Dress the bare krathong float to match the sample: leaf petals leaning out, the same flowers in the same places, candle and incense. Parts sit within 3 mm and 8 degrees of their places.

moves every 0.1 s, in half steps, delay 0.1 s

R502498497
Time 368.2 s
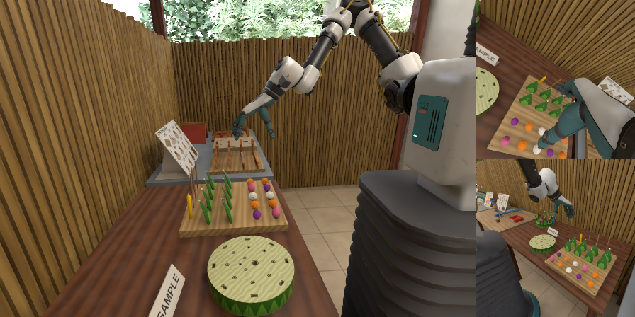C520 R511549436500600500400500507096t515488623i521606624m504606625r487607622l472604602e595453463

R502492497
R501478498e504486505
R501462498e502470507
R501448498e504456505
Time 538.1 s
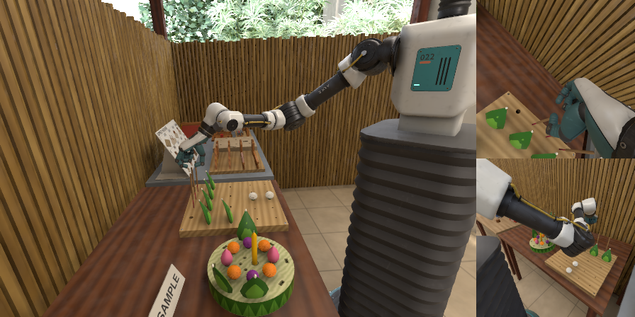C520 R450581451493600498403492476012t517527606i518565608m506544574r490540566l478539559e552542488

R492522514t500502499i500498499m500500499r500500499
R498514506t500500501i499502501
R502506501t500501501i500501501m500500501r499500500
Rm500500501r500500501
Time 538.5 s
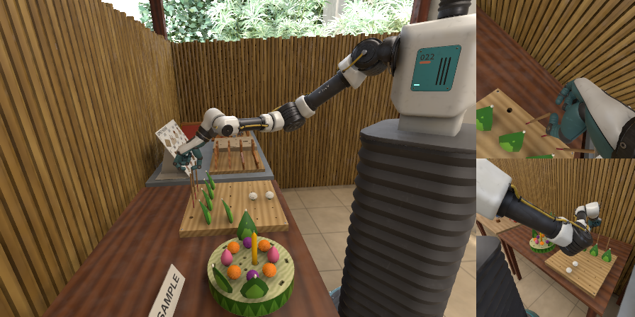C520 R448586454492600498403492478010t517528606i518564607m506544573r490540565l479539559e552543486

hold
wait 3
R502496497
hold
R504494498
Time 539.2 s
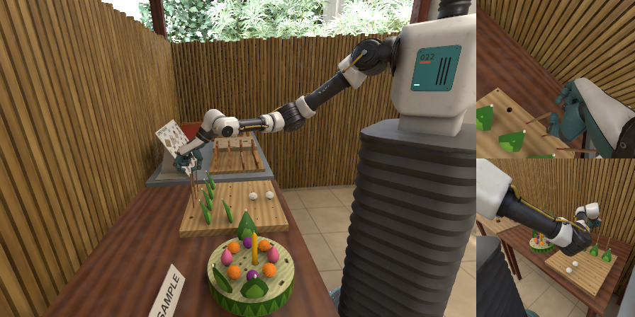C520 R448586454492600498403492478010t517529607i518564608m506543574r490540566l479539559e552543486

hold
hold
R503504500
R502512501
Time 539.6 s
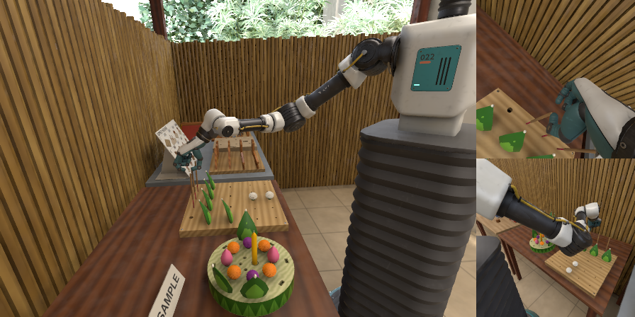C520 R448586453492600498403492478010t517529607i518564608m506543574r490540566l479539559e552543486

R502520501
R500528503500502500500
R502530501
R504524498
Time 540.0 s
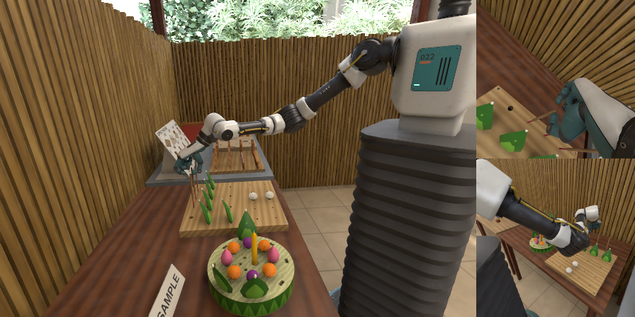C520 R448592454492600498403492479010t517529607i518564608m506543574r490540566l479539559e553546484

R505514494
R506508492
R505500491
R502498494t500505500i500495500
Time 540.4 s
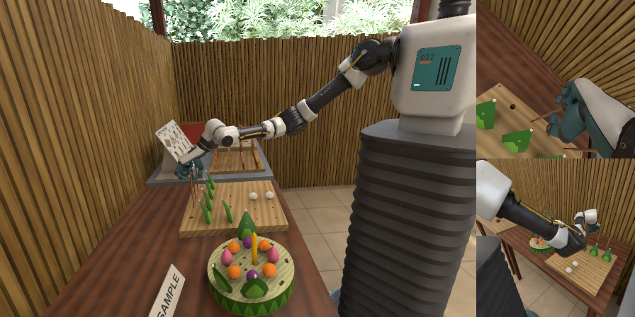C520 R448595453492600498403492479010t517529607i518564608m506543574r490540566l479539559e553547482

hold
R503496500i500495500
Ri501495500
Rt501501500i501495500
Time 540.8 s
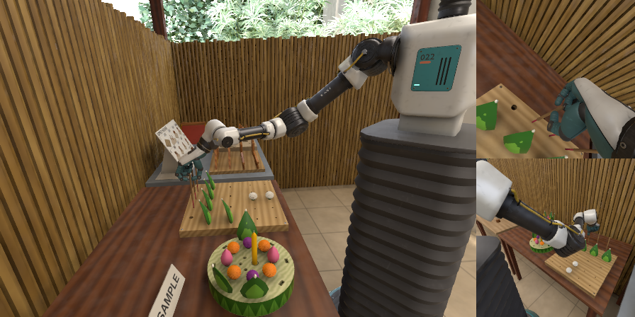C520 R448596452492600498403492479003t517534607i518560608m506543574r490540566l479539559e553547482

Rt501502500i501495500
Rt500503500i500495500
Ri500495499
Rt500499499i500499499
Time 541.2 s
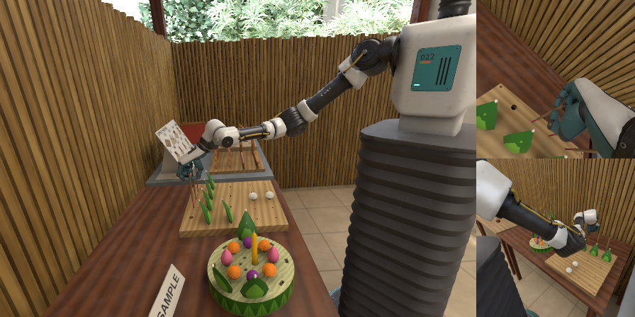C520 R448595452492600498403492479000t518535607i519554609m506543574r490540566l479539559e553547482

Rt500501498i500498498m500500498r500500498l500500499
Rm500500497r500500497l500500498
R503496500t500503499i500497499m500500497l500500497
R503490500m500500497r500500497
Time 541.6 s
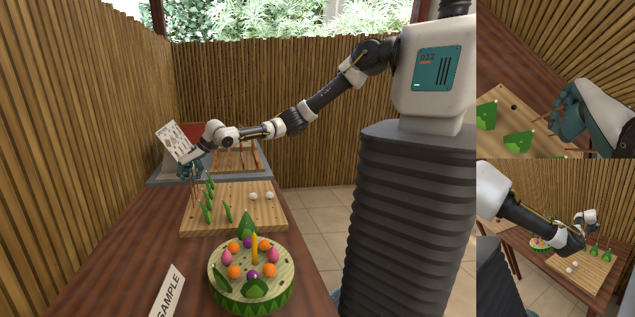C520 R448595453492600498403492479000t518535606i519553608m506543572r490540564l479539558e553547482

R503484500m500500497l500501498
R503472500r500501498
R503464500
R505454494500498500500
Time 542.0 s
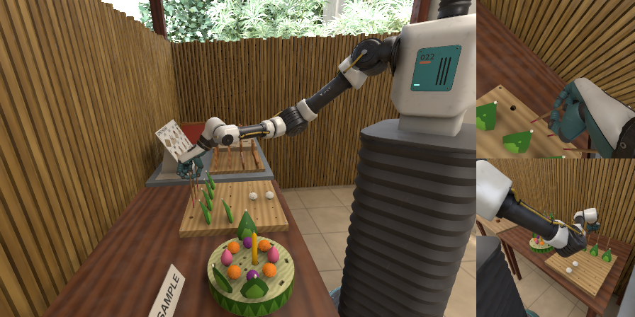C520 R448592453492600498403492479000t518535606i519553608m506544569r490540562l479540556e553546484

R505448484
R508448460500494500500
R509450436500490500500
R516458411500486500500
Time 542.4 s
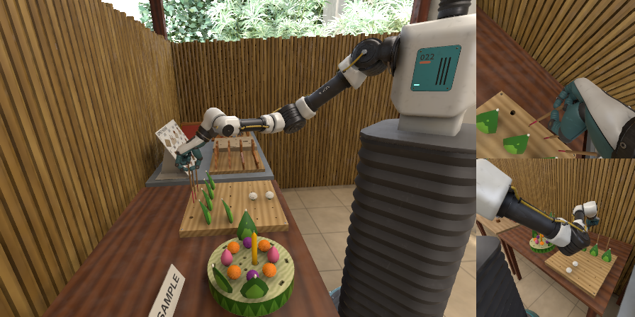C520 R449582447492600498403492476000t517535606i519553608m506544569r490541561l479540556e551545482

R523464391500484500500
R532472380500482500500
R538476378498482499500
R546478381498482499500
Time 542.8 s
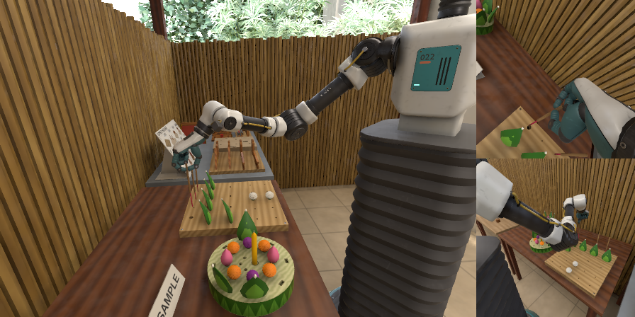C520 R454575424492600497407492464000t517535606i519553608m506544569r490541561l479540556e551550465

R554476385499480502500
R563476389499480502500
R569478394498480499500
R577478397498480499500
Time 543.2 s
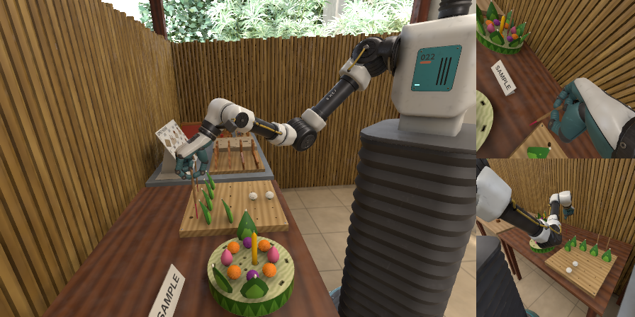C520 R465571399493600495413491451000t517535606i519553608m506544569r490541561l479540556e555555448

R583478402498480499500
R587480410498482499500
R590484416498482499500
R586500428500484500500
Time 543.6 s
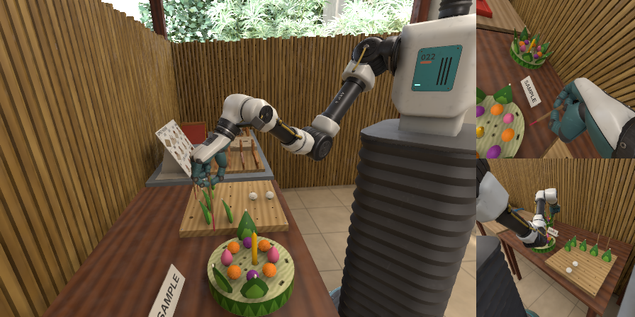C520 R483568379494600493421491440000t517535606i519553608m506544569r490541561l479540556e566559432

R578520441500486500500
R556540460498490499500
R536550477498494499500
R517550491
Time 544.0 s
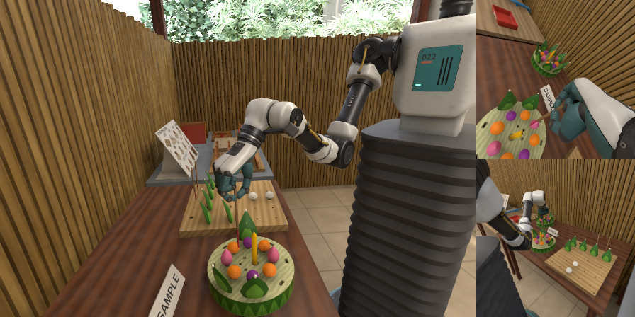C520 R496573367495600492426491433000t517535606i519553608m506544569r490541561l479540556e577563426

R507542498500498500500
R503528500
R503514500
R504504498
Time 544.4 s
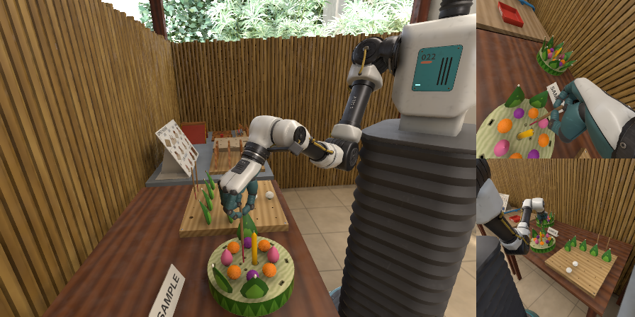C520 R498582367495600492427491432000t517535606i519553608m506544569r490541561l479540556e579564427

hold
R503496500
hold
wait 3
R503498502
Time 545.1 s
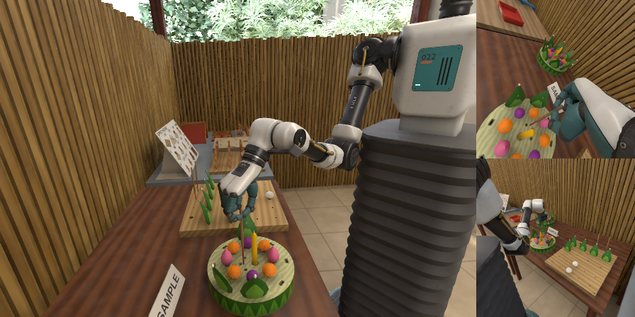C520 R498583367495600492427491432000t517535606i519553608m506544569r490541561l479540556e579564427

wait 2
R503496500
hold
R504498498
R505502494
R506504492
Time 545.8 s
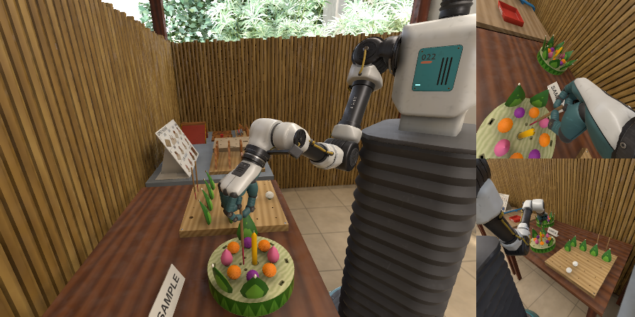C520 R498583367495600492427491432000t517535606i519553608m506544569r490541561l479540556e580565427

R508502493
R506502495
hold
R503500500
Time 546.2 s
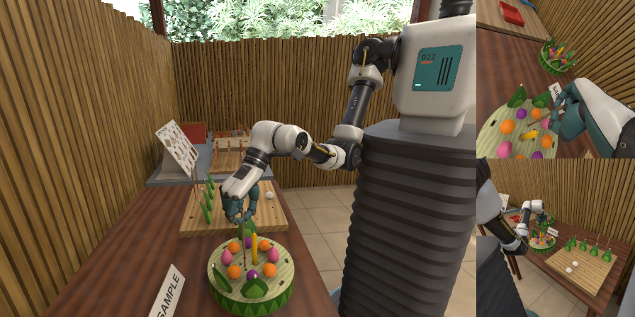C520 R499584365495600492427491432000t517535606i519553608m506544569r490541561l479540556e580565426

R503500500
R503502500
R503502500
R503502500
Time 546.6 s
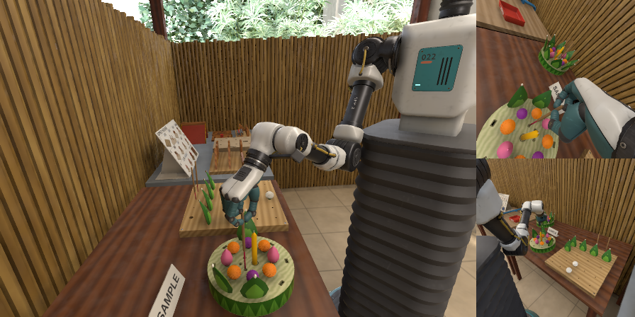C520 R499585365495600492427491432000t517535606i519553608m506544569r490541561l479540556e581565427

R503502500
hold
hold
hold
